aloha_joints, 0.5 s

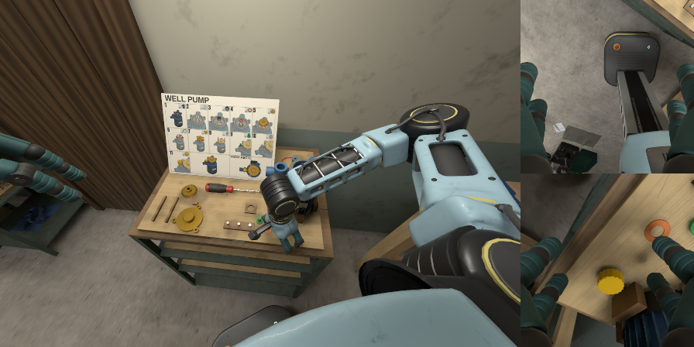R joints 92 53 -116 135 72 -79 76, 308 -186 857, -1 -12 -99, 99 14 -3, 75, tips 19 -46 131, 19 45 131, -19 46 131, -19 -46 131. L joints 152 49 -117 110 -47 100 -35, 362 196 1205, 0 0 -100, 0 -100 0, 112, tips 19 66 131, 19 -66 131, -19 -66 131, -19 66 131. Torso joints 699. Base. Head -24 49. Camera 124 -32 1397, 60 -27 -75, -41 -91 0
[2.656, 0.864, -2.034, 1.925, -0.815, 1.740, -0.606, 1.00, 0.019, 0.066, 0.131, 0.019, -0.066, 0.131, -0.019, -0.066, 0.131, -0.019, 0.066, 0.131, 1.598, 0.933, -2.033, 2.359, 1.259, -1.376, 1.330, 0.67, 0.019, -0.046, 0.131, 0.019, 0.045, 0.131, -0.019, 0.046, 0.131, -0.019, -0.046, 0.131, 0.699, 0.000, 0.000, 0.000, -0.421, 0.850]

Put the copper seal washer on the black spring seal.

[2.656, 0.864, -2.034, 1.926, -0.815, 1.740, -0.605, 1.00, 0.019, 0.066, 0.131, 0.019, -0.066, 0.131, -0.019, -0.066, 0.131, -0.019, 0.066, 0.131, 1.623, 0.944, -2.009, 2.373, 1.299, -1.401, 1.320, 0.48, 0.019, -0.033, 0.117, 0.019, 0.032, 0.115, -0.019, 0.030, 0.114, -0.019, -0.031, 0.114, 0.699, 0.000, 0.000, 0.000, -0.421, 0.850]
